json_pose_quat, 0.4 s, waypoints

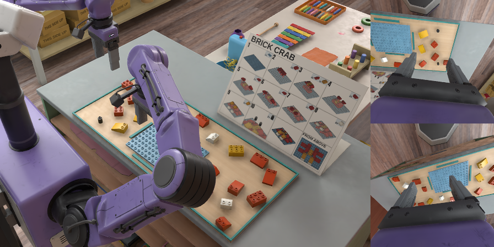R 342 -108 236, 0 0 -100, 0 100 0, 82. L 407 209 258, 0 0 -100, 0 100 0, 76. Base. Camera -111 -772 1004, 47 55 -68, 76 -65 0
{"right": {"position": [0.342, -0.108, 0.236], "rotation": [0.000, -0.001, 1.000, 0.000], "gripper": 0.082}, "left": {"position": [0.407, 0.209, 0.258], "rotation": [0.000, -0.002, 1.000, 0.000], "gripper": 0.076}, "base": [0.000, 0.000, 0.000]}

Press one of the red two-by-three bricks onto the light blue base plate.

{"right": {"position": [0.374, -0.147, 0.174], "rotation": [0.001, -0.005, 1.000, 0.000], "gripper": 0.062}, "left": {"position": [0.444, 0.223, 0.189], "rotation": [0.000, -0.203, 0.979, 0.000], "gripper": 0.062}}
